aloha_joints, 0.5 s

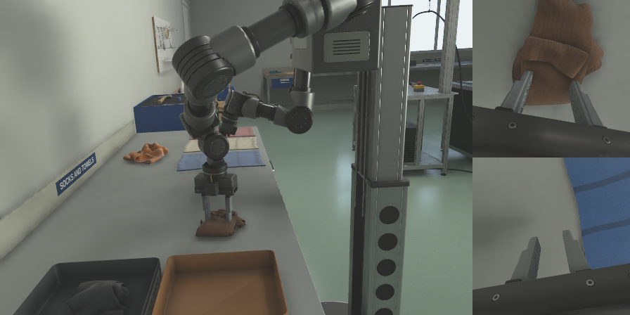R joints 0 -8 12 115 68 -88 -83, 418 -347 925, 42 1 -91, 3 -100 1, 32. L joints 69 23 -120 98 -53 -24 55, 401 190 864, 0 0 -100, -96 29 0, 52. Torso joints 939. Base. Camera 338 1214 1321, 0 -96 -27, -100 1 -5
[1.205, 0.409, -2.098, 1.710, -0.933, -0.422, 0.955, 0.47, 0.003, -0.132, 0.207, 2.004, 1.188, -1.542, -1.455, 0.30, 0.939, 0.000, 0.000, 0.000]

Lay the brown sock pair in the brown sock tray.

[1.177, 0.401, -2.102, 1.668, -0.907, -0.425, 0.923, 0.47, 0.003, -0.133, 0.207, 2.004, 1.188, -1.542, -1.456, 0.30, 0.939, 0.000, 0.000, 0.000]
